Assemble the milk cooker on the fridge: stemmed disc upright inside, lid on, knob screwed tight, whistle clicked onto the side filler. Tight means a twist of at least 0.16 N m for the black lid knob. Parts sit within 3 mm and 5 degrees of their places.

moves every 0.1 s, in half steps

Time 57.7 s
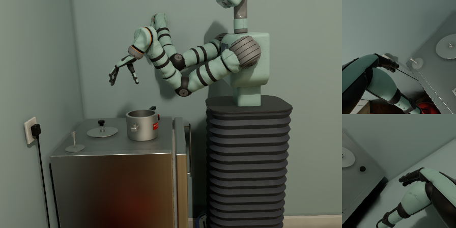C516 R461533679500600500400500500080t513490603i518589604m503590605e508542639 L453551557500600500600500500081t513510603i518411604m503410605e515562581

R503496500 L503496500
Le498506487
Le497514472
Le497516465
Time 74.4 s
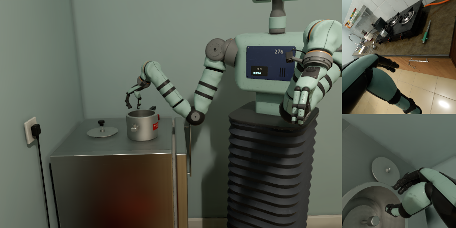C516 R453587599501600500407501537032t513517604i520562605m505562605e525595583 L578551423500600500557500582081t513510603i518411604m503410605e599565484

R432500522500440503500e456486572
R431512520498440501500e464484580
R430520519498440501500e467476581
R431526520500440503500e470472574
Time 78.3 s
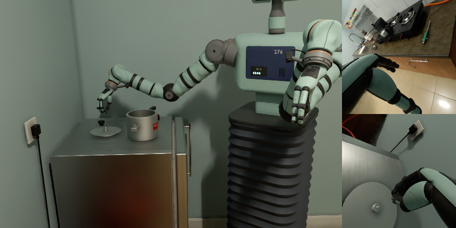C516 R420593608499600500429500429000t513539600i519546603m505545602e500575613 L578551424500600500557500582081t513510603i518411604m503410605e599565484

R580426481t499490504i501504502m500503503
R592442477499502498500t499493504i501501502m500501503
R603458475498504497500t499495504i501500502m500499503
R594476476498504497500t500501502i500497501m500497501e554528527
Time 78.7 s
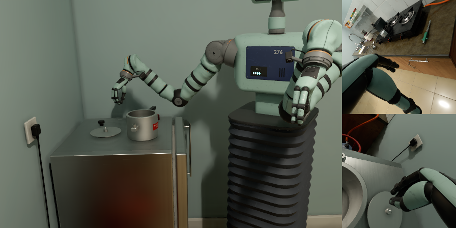C516 R438583603499600501427499431002t512532604i520548605m505546605e511583618 L578551423500600500557500582081t513510603i518411604m503410605e598565484

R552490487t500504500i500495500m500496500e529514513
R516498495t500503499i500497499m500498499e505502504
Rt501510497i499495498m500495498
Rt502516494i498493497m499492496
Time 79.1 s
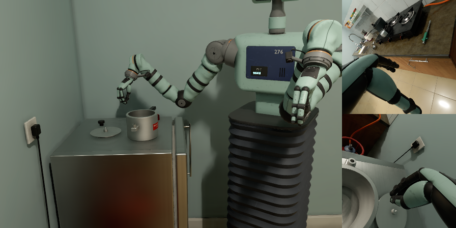C516 R444582602500600500427500432000t513535604i520543605m506543605e515585619 L578551424500600500557500582081t513510603i518411604m503410605e599565484

hold
Rt500505498i499498499m500497498
R503496500t500500499i500499500m500499500
R492504503500496500500t500495501i500504501m500504501
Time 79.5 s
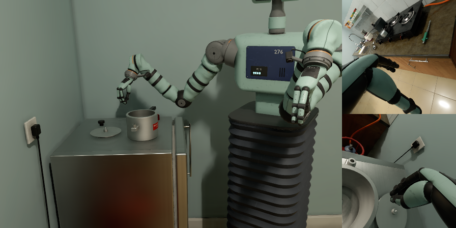C516 R444583602500600500427500431000t513536604i520544605m505542605e515585619 L578551424500600500557500582081t513510603i518411604m503410605e599565484

R479514508500492500500t500487501i502513501m500512501
R456528514500486500500t500482501i501514501m500515501
R435544520501478502500t500484500i500514500m500516500
R423558524501474502500e447468467
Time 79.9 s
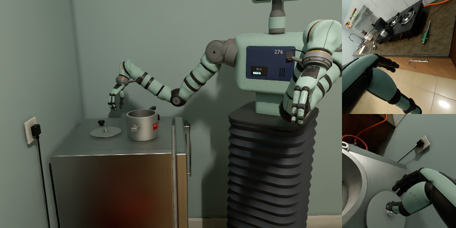C516 R432591605501600500437500422027t513519605i521559606m505559606e509582615 L578551424500600500557500582081t513510603i518411604m503410605e599565484

R422564525501474502500
R431566520501476502500
R446564517502480503500
R468550511
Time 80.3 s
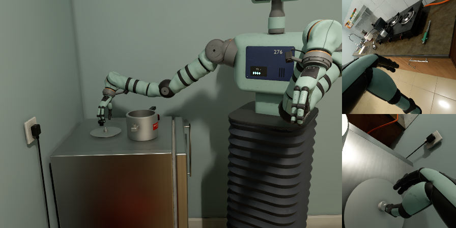C516 R417607609502600499452500412032t513517604i520562606m505562605e496570613 L578551424500600500557500582081t513510603i518411604m503410605e599565484

R487530507502496503500
R498512504
hold
hold
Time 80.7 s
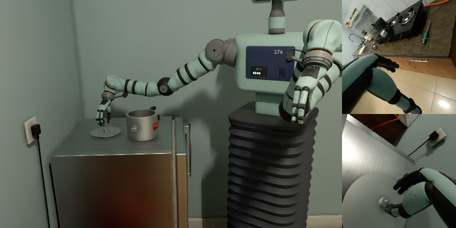C516 R416610610500600500453500412032t513517604i520562606m505562605e494567613 L578551424500600500557500582081t513510603i518411604m503410605e599565484

R503498500
hold
hold
R503504500
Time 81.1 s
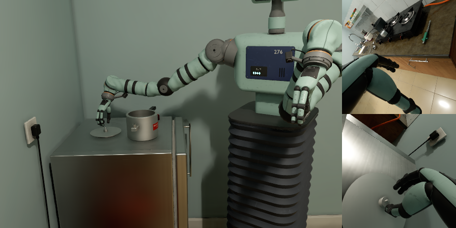C516 R416610610500600500453500412032t513517604i520562606m505562605e494567613 L578551424500600500557500582081t513510603i518411604m503410605e599565484

R503514500t500503500i500496500m500497500
R503524500t500505500i500493500m500495500
R503530500500500503500i500493500m500495500
R503526500t500504500i500493500m500494500
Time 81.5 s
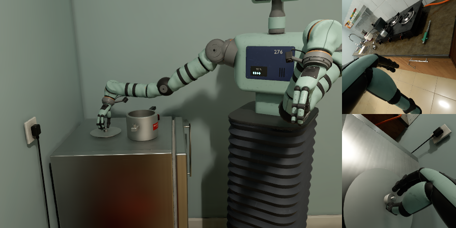C516 R416617610500600500453500412022t513521604i520555606m505557606e494567613 L578551424500600500557500582081t513510603i518411604m503410605e599565484

R504518499500500500500t500504500i500493500m500494500
R504506499t500504500i500493499m500494499
Rt500499500i500498499m500494500
Rt500501500i499497499m500499500
Rt500509498i499494499m500497499
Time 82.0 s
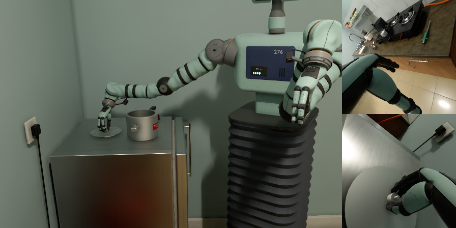C516 R416619609500600500453500412017t513521605i521551606m505551606e494567613 L578551423500600500557500582081t513510603i518411604m503410605e599565484

R503496500t501517495i498491497m500495497
Rt501515495i498492497
Rt501515495i498492497
Rm500494497
hold
R503494500
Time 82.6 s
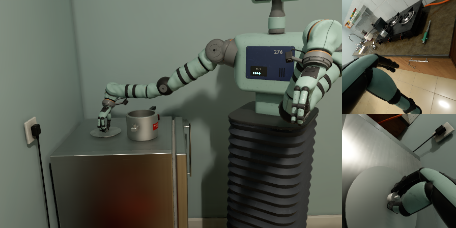C516 R416619610500600500453500412014t513523604i520550606m506551605e494566613 L578551424500600500557500582081t513510603i518411604m503410605e599565484

R503482500
R504466499
R504438499
R507414500
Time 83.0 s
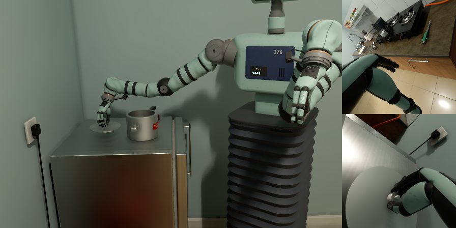C516 R416610609500600500453500412014t513524604i520550606m506551605e495567613 L578551424500600500557500582081t513510603i518411604m503410605e599565484

R521398495500504500500t502516495i498491497m499493497
R536396491500508500500t502518495i498490497m499492497e513522493
R557406486497510500500t503518494i498489496
R576420479497514500500
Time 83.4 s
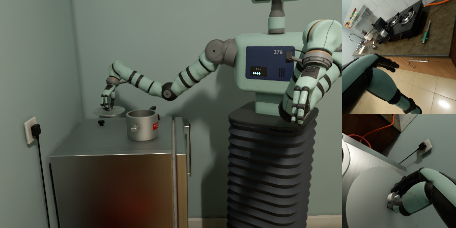C516 R425589607499600500447499415014t513524604i521550606m505551605e499573612 L578551423500600500557500582081t513510603i518411604m503410605e599565484

R591440476499518498500m500492496
R600460474498520497500
R607478474498520497500e573544533
R608492471498520497500e578542525
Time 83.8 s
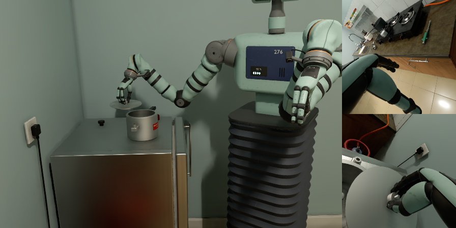C516 R447582601498600501434499425014t513524604i521550606m505551605e514584618 L578551424500600500557500582081t513510603i518411604m503410605e599565484

R599504473498520497500e577538518
R587514477498516497500e572534507
R557518483498510497500
R531518492498506497500
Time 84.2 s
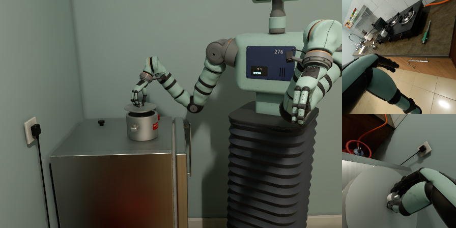C516 R463586597499600500426499433014t513524604i521550606m505551605e529592620 L578551423500600500557500582081t513510603i518411604m503410605e599565484

R515510497499502498500
hold
hold
hold
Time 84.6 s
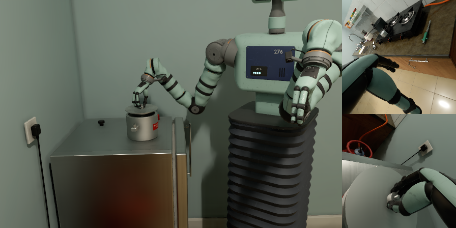C516 R464587597499600500426499433014t513524604i521550606m505551605e531593619 L578551424500600500557500582081t513510603i518411604m503410605e599565484

R504504499
R503512498
R503514498
R503514500
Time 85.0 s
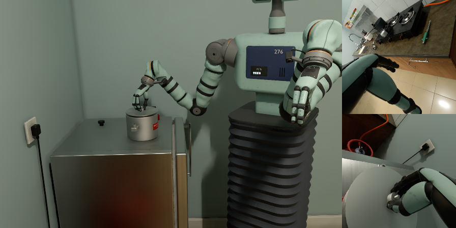C516 R464590596500600500426500433014t513524604i521550606m505551605e532595616 L578551424500600500557500582081t513510603i518411604m503410605e599565484

R503512500
R503510500e503508483
Re501504487
R503500500502500499500
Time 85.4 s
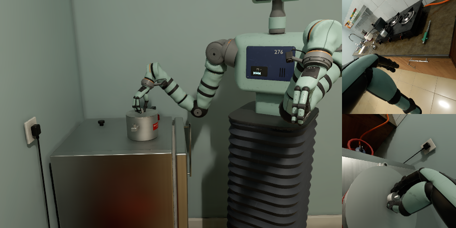C516 R464592596500600500426499433014t513524604i521549606m505551605e534596613 L578551423500600500557500582081t513510603i518411604m503410605e599565484

hold
hold
R503498500t501514496i498493498m500495498
R503496500t500505499i499497499m500498499
Rt500499500i500501500m500501500
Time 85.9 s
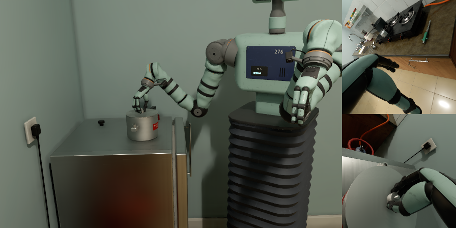C516 R464592596500600500426500433015t513523604i520550606m506551605e533596614 L578551424500600500557500582081t513510603i518411604m503410605e599565484

Rt500499500i500501500m500501500
Rt500499500i500502500m500502500
R501494502t500498500i500502500m500502500
R496486505500502500500t500495500i500507500m500506500
R489480513498508501500t500494500i500510499m500507500
